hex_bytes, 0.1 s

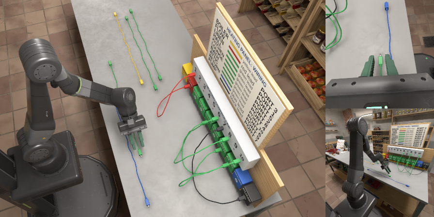R -106 1109 493, 22 79 -57, -94 0 -35, 26. Base. Camera 1178, 0 85 52, 100 0 0

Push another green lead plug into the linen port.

7CE7F9841800800800C3E800800800
